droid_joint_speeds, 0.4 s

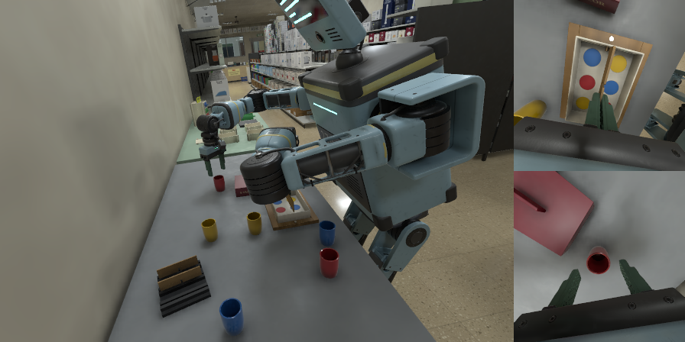R joints 101 54 -90 97 -95 84 -92, 499 -315 104, 0 1 -100, 71 70 0, 68. L joints 96 -2 -97 115 -104 89 27, 247 -73 79, 0 0 -100, -100 0 0, 2. Torso joints 472. Base. Camera 434 695 546, -10 -90 -43, -98 16 -10

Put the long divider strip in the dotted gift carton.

[0.00, 0.00, 0.00, 0.00, 0.00, 0.00, 0.00, 0.38, -0.05, -0.01, -0.08, -0.05, -0.07, -0.04, -0.02, 1.00, 0.000, 0.000, 0.000, 0.000]
